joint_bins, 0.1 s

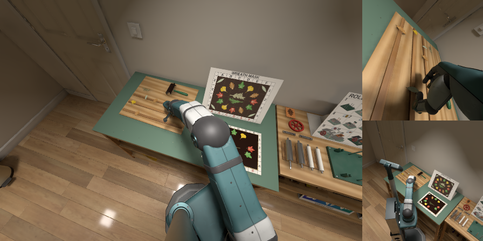R joints -80 60 76 6 -18, 178 693 43, 19 2 -98, -7 100 0, 16, tips 17 25 106, 17 69 108, 6 44 75. Torso joints 653. Base. Head 58 60. Camera -25 229 788, 27 42 -87, 85 -53 0

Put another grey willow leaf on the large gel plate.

128 131 127 126 128 42 128 128 128 128 128 128 128 128 128 128 128 128 128 128 128
